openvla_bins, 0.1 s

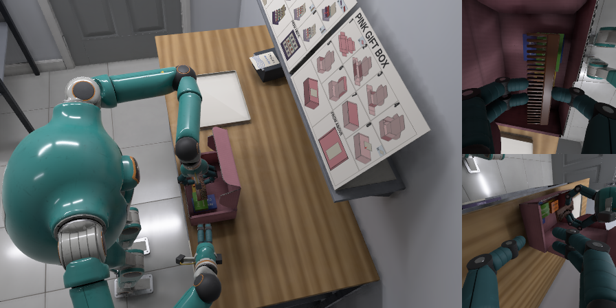R -83 257 1188, -10 -36 93, 2 -93 -36, 39, tips 0 -29 145, 12 27 147, -12 28 146. L -109 97 1335, 9 47 88, -97 22 -2, 29, tips 0 25 129, 12 -22 130, -12 -22 131. Base. Camera 2120, 7 -51 -86

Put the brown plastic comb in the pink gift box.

128 128 128 128 128 128 79 128 128 128 128 128 128 128 128 128 132 132 136 127 125 131 30 128 128 128 128 128 128 128 128 128 128 128 128
